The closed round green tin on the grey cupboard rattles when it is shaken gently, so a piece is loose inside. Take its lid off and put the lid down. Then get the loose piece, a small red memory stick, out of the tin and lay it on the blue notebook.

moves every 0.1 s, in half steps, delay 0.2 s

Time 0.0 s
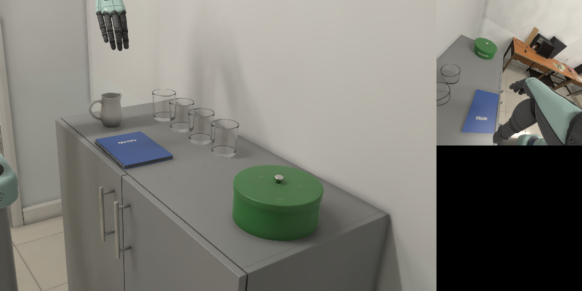C523 R438571600511599503527500404096t515488623i521606624m504606625r487607622l472604602e341520575

hold
Rm500498500
Ri498500500m500481499r500489501l500498501
Ri496500500m500456485r500458494l502476507
Ri495500500m502444462r502436467l506446496
Rm502457456r503448447l507438468
Ri498500500m502481468r502475456l504461454
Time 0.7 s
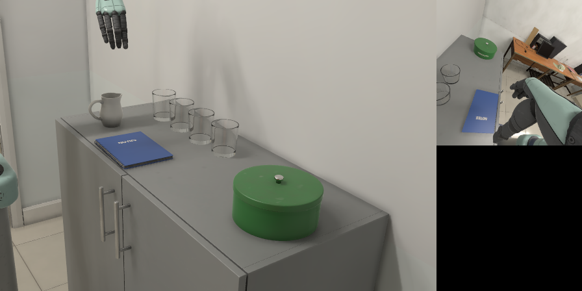C523 R438571600511599503527500404087t515488623i518605624m504574618r487579621l473590608e341520575

Rl502488462
Rm500499494
Rt500501500i499499500m500500495r500501495l501500494
R509504489500500498500t500511501i499489501
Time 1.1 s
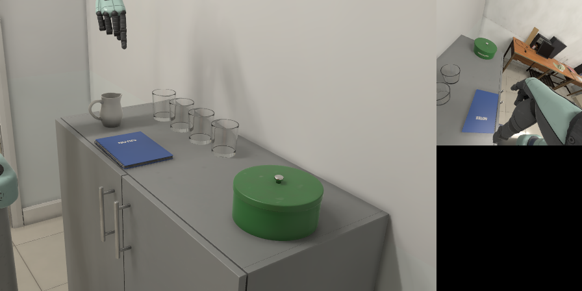C523 R438571600511599503527500404072t515488623i516605624m506544579r490539571l478539563e341520575

R521508473502500496500t500512501
R539514451501502492500t500514499i500485496
R554520431503502490500t500512494i500487489
R567526416503502488500t500513486i501486483
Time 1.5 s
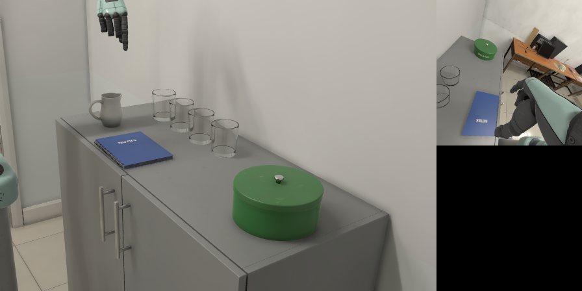C523 R440571598513599504527500404056t515498624i515595625m506544574r490540567l479539560e341520575

R574528407504502485500t500511485i501489487
R575528405504502483500t501510488i501497493
R575526405504502483500t501505494i501497498
R576528407502502484500
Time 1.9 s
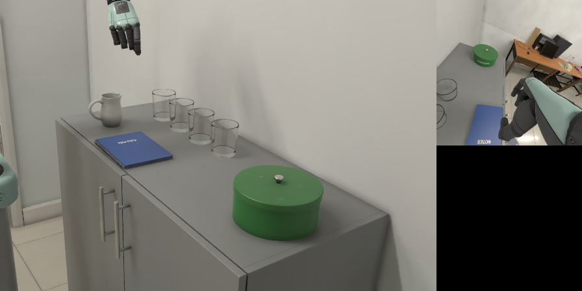C523 R453576583520598505525500403031t516514610i516577608m506544574r490540567l479539560e342520575

R575530405502502484500t500502499r500500499
R575530405502502484500t500505499i500497499m500500498r500500498l500501499
R575528405504502483500t500502500i500498500m500500499r500500499l500501500
R577528404504504483500t500503499i500496499m500500498r500500498l500500499
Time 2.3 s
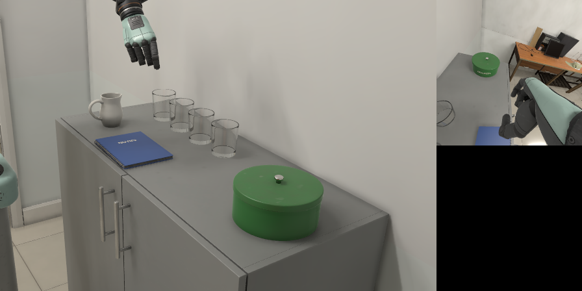C523 R467581565530595507524499403026t516519606i517575607m506544574r490540566l479539559e347521576

R577528404504504483500t500498501i500501501m500500501r500500501l500500501
R577528404502502484500t500498500
R575528405502502484500r500500501e566518498
R576528407502502484500t500499500
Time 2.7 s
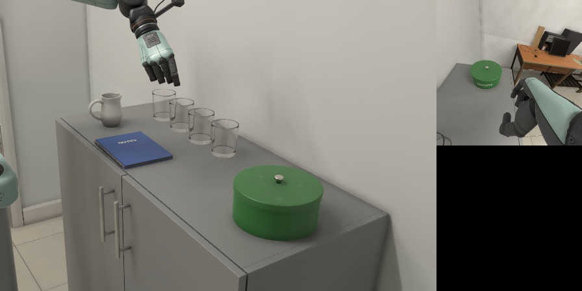C523 R481586548539592509522500403022t516521606i517573607m506544573r490540566l478539559e357522576

R578530406504502483500
R577530404504502481500
R578530406504502481500
R578532408504504479500
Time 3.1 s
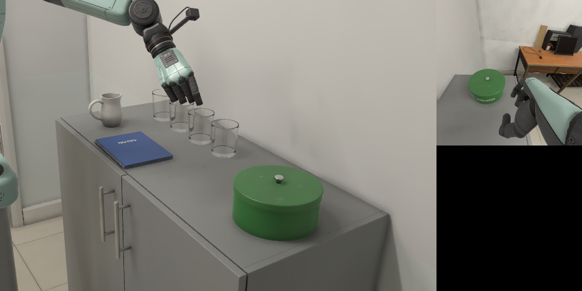C523 R496592530547588510521500402025t516519606i517574608m506544574r490540566l478539560e370526574

R578538410505504475500
R581544416505504477500
R584552424504502481500
R580556440503502488500
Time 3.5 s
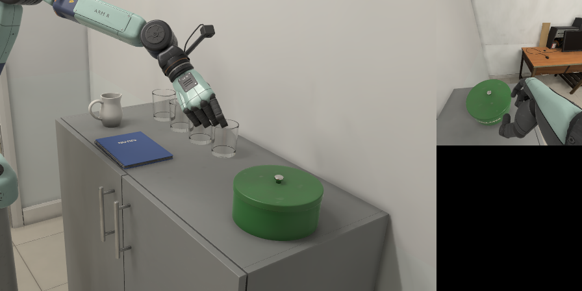C523 R510598513559580511519500402025t516519606i517574608m506544574r490540566l478539560e384533568

R568558462501502490500
R550550482501502492500
R534538494
R520524500502500496500
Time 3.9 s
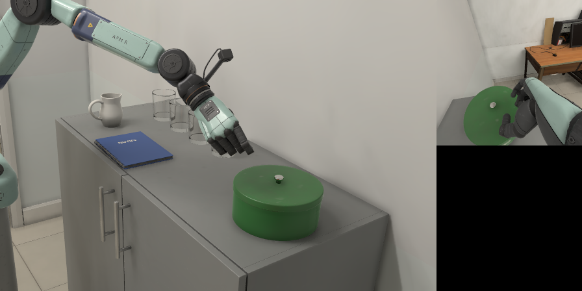C523 R524607503565575512518500402025t516519606i517574608m506544574r490540566l478539560e398543561

R510512503
R504506502
hold
hold
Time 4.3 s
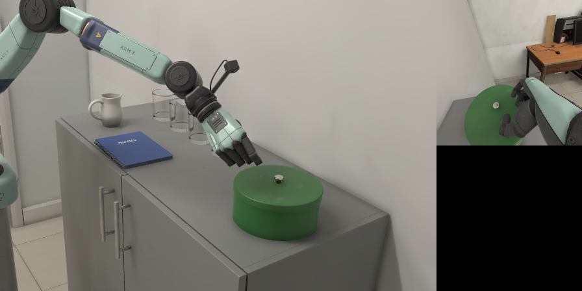C523 R527612503566574512518500402025t516519606i517574608m506544574r490540566l478539560e402548560

R504502500t500501500i500499500
R518512500498500504500i500498499
R536524498497500510500t500507499i501493498m500500498r500500498l501500498
R556542495496500519500t500501499i500498499m501500500r500500499l501500500
R568552494497502523500t501507498i501493498m500500498r500500498l500500498
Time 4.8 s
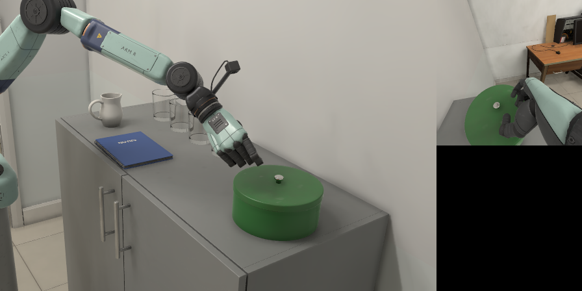C523 R529612503566574512518500402024t516520606i517574608m506544574r490540566l478539560e403549560

R558556495496500519500t500499500i500499500m500500501r500500501l500500501
R538550500499500508500t501504499i501495499m500500499r500500499l500500499
R518536500t500498502i499504502m500500502r500500501l500500501
R510524501t500498501r500500501
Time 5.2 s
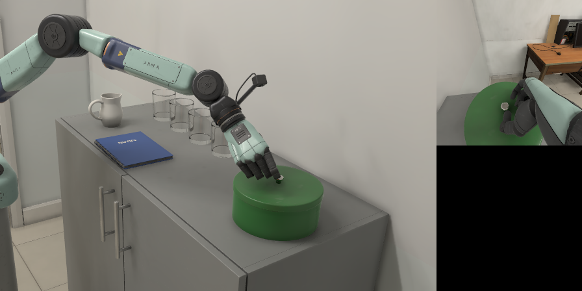C523 R539621502556582510518500402015t517525605i517567606m506544573r490540565l479539558e414563556

hold
R502506502
hold
hold
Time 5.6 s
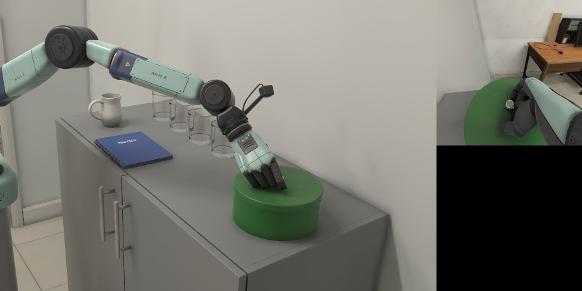C523 R541626502556582510518500402019t517523606i517571608m506544574r490540566l478539559e417567556

Rt501511500i502488500
hold
Ri501488500
Rt499500501i500495500
Rt500500498i501495497m500500499r500500499l501500499
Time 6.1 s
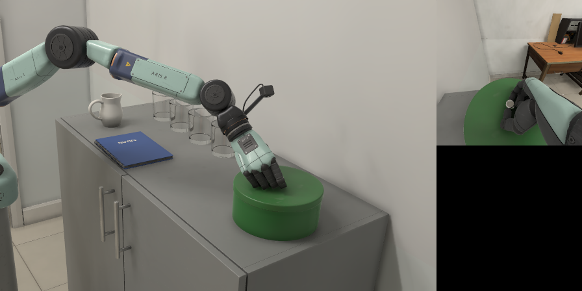C523 R541626502556583510518500402007t518530607i518562608m506544575r490540566l478539559e417567556

Rt500506495i502489493m500500497r500500497l501500498
Rt501513493i503485490l501500497
Rm500500497r500500497
Rt502516492i503483490m500500497r500500497l501500497
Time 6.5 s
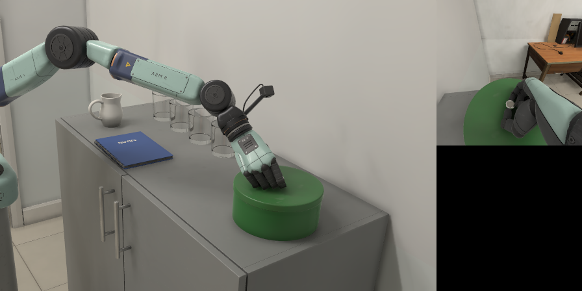C523 R541626502555583510518500402006t517530606i518559608m506544573r490540565l479539558e417567556

Ri501483490m500500497
R500498502t501515492m500500497r500500497l500500498
R500488502t501513493i502485491m500500497l500500498
R498470502t501512494i503486492m500500497r500500497l500500498
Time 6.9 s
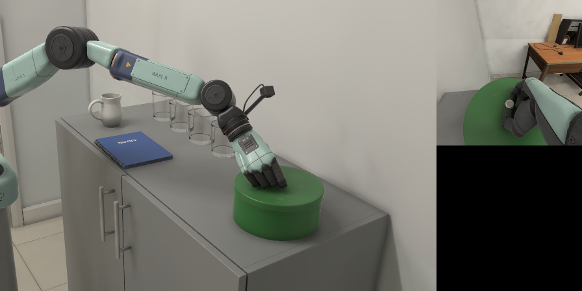C523 R542626502555583510518499402005t518532606i519559608m506544569r490540563l479540555e417568556

R496446502t501510494m500500497l500501498
R482438518500504500500t500508496i502489494m500500497r500501497l500501498
R457442545500508500500t500503497i502493496m500500497r500501497l500501498
R434460574500514500500t500504497i502492496m500501498
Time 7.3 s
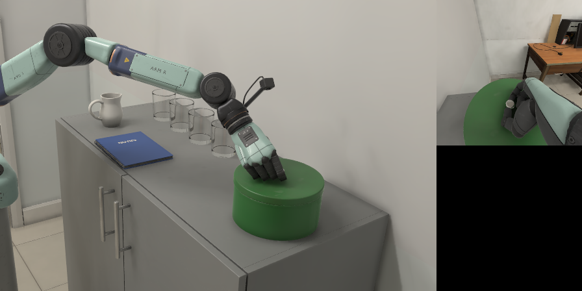C523 R541620503556582510518500402004t518532606i518559608m506544565r490540559l478540553e416566556

R420478588500516500500t500505497i502491495r500501498l500501499
R414494593500518500500t500506497i501489495
R410500595500518500500t500507496i501488493r500501499e438438590
R410502595500518502500r500502499
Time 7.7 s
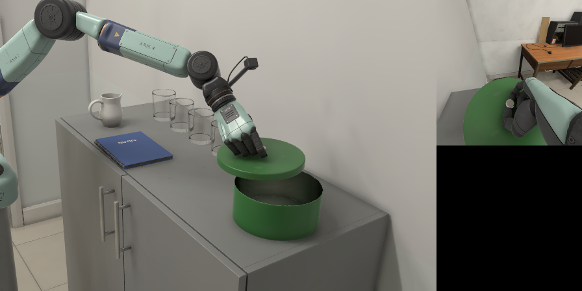C523 R530613515557582506510500400005t518532606i519559609m506545563r490542557l478541551e408553567

R411500597500518502500
R414514593500518502500
R421538586500516502500
R441572563498512502500
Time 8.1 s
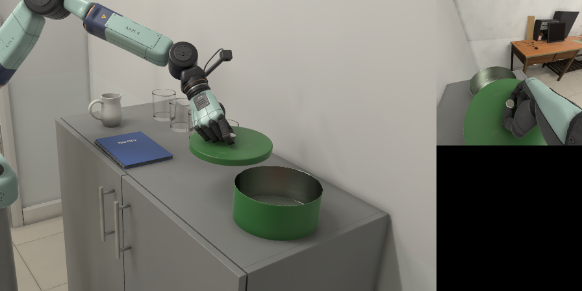C523 R513614533557582499498500400005t518532606i518559609m506545563r490543556l478542551e396542583

R464598538
R486604516
R495590505
R498562502
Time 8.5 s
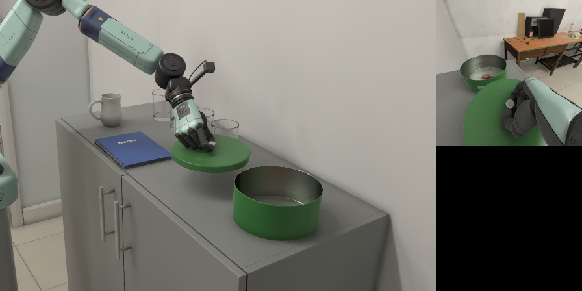C523 R503627543557582495492500400005t518532606i518559609m506545563r490543556l478542551e392541595

R500538500
R500520500
hold
hold
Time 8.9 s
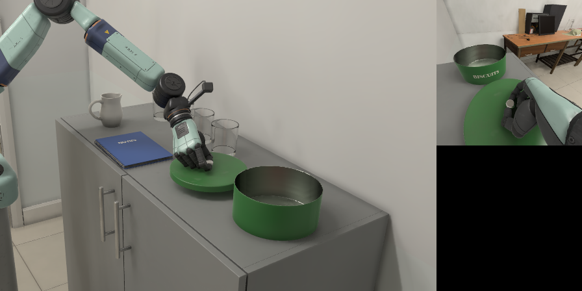C523 R503638544556582495492500400005t518532606i518559609m506545563r490543556l478542551e397547599

hold
R500514500502500500500
R500530500
R498534498
R498524498
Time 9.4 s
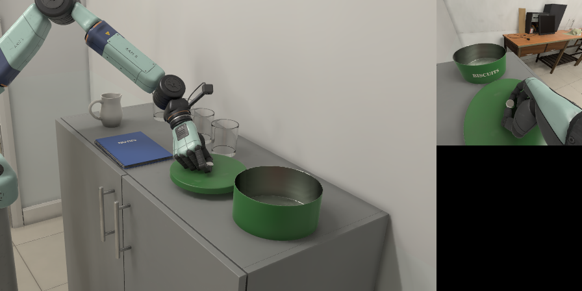C523 R503639544556582495492500400005t518532606i518559609m506545563r490543556l478542551e397548600

R500512500
hold
Rt500508495i503487493
Rt500509495
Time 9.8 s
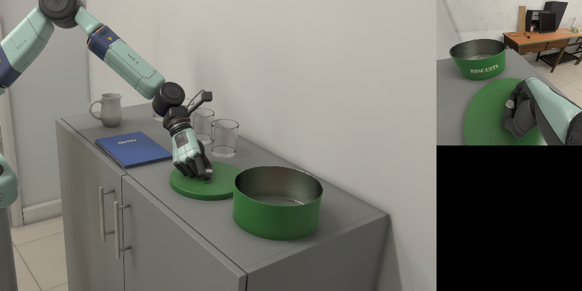C523 R503644543557582495492500400005t518532607i518559608m506545563r490543556l478542551e399550601

hold
Rt499507498i499488494
R500502500t500502499i498495497
R500500500t500499500i499501499
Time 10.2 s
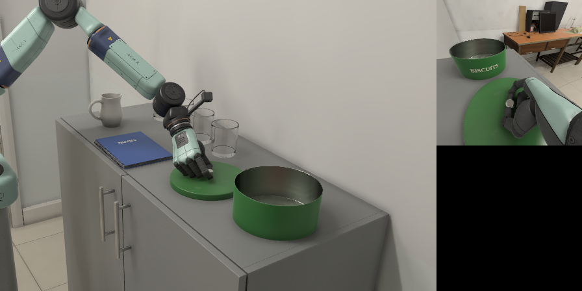C523 R503644543556583496492500400005t519532606i523559609m506545563r490543556l478542551e399550601

R500500500t500496500i500503499
Rt500494500i500505499
Rt498490501i497512499m500499505r500498505l501499504
Rt497489502i497513499m500498507l500499503
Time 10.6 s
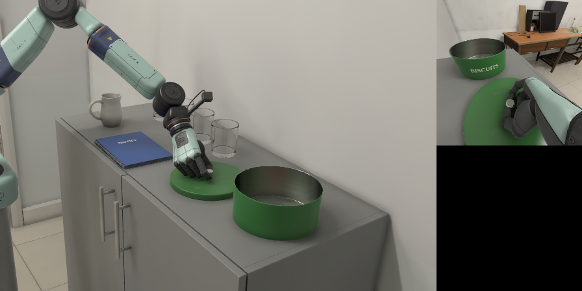C523 R503644543556583496492500400007t519531606i521561609m506545563r490543556l478542551e399550600

Rt498493501i497507500m500499509r500497509l501498506
R500498500t498495500i498501500m500500506r500499507l500499503
R500486500t498497499i499498500m500501504r500500508l500500503
R500466500t498498499r500500507l500500502
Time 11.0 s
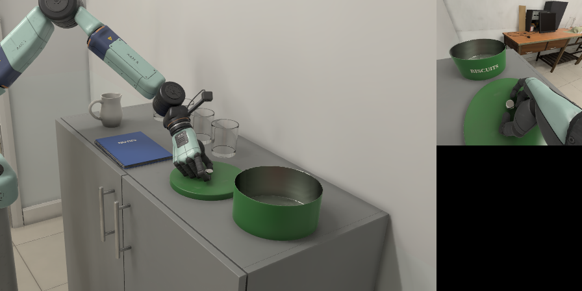C523 R503644543556583496492500400023t518521607i518574608m506543570r490541561l478540554e399550600

R507436493t500503500r500500503
R514414484500498502500t501504500m500500501r500500499
R530406464500498504500r500500498l500500501
R546412448501498506500r500500498
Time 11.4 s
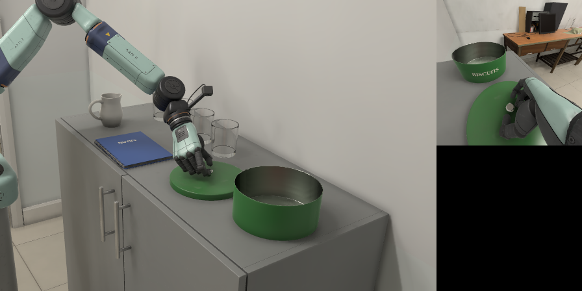C523 R503638543556582496492500400024t516519606i517572608m506544573r490540570l478540558e397547599

R564436428499496512500r500500498
R575460417500492516500
R582484408500490518500
R582496410502492518500l501499501
